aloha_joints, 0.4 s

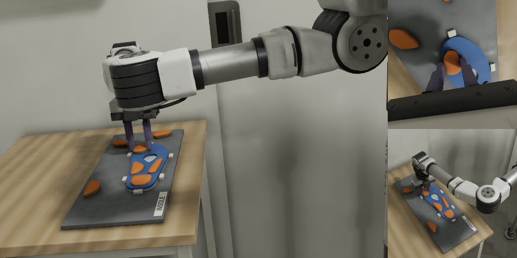R joints -46 87 93 96 94 87 14, 773 -17 38, 0 0 -100, -90 -44 0, 32. Torso joints 645. Base. Camera -34 846 471, 56 -76 -33, -82 -56 -11
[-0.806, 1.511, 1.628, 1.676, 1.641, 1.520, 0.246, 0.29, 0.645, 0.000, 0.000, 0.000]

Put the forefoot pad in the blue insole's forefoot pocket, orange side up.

[-0.807, 1.506, 1.635, 1.677, 1.648, 1.513, 0.246, 0.38, 0.645, 0.000, 0.000, 0.000]
